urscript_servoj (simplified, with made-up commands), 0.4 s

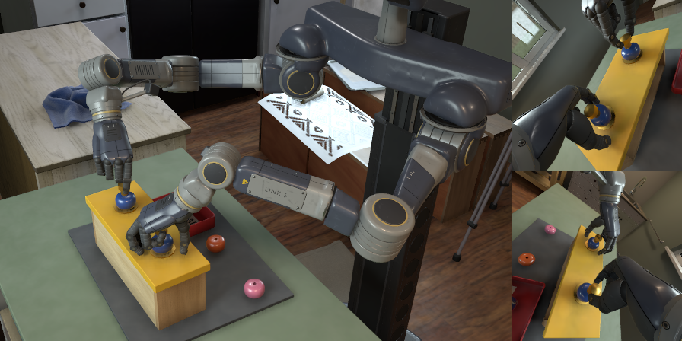R joints 45 87 -65 64 103 -86 -48, 574 -232 199, 0 0 -100, 38 93 0, 10, tips 14 30 124, 15 65 125, 7 45 63, -10 43 56, -22 42 51. L joints 10 85 -75 66 72 -65 12, 600 -55 153, 1 -1 -100, -73 68 -1, 68, tips 15 -5 125, 23 -89 125, 6 -88 125, -10 -40 66, -21 -39 60. Torso joints 524. Base. Camera 1108 769 957, -56 -62 -54, -75 66 3
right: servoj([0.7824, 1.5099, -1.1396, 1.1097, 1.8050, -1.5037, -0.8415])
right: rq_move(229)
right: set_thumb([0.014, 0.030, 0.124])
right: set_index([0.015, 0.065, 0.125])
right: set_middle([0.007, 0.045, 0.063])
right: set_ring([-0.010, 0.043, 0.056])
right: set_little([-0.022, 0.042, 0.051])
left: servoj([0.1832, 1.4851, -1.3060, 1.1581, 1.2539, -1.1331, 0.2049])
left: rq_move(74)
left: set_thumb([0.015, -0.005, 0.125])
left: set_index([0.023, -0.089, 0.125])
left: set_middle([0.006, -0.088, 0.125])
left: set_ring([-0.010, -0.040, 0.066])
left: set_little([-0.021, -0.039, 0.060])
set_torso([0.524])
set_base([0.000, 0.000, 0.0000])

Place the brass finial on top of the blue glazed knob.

right: servoj([0.9012, 1.5272, -1.2215, 1.3822, 1.6000, -1.2783, -0.2282])
right: rq_move(255)
right: set_thumb([0.015, 0.040, 0.121])
right: set_index([0.016, 0.055, 0.122])
right: set_ring([-0.010, 0.043, 0.055])
right: set_little([-0.021, 0.041, 0.052])
left: servoj([0.1844, 1.4593, -1.3206, 1.1535, 1.2467, -1.1151, 0.1964])
left: rq_move(78)
left: set_thumb([0.016, -0.008, 0.125])
left: set_index([0.023, -0.088, 0.125])
left: set_middle([0.007, -0.093, 0.127])
left: set_little([-0.021, -0.039, 0.059])
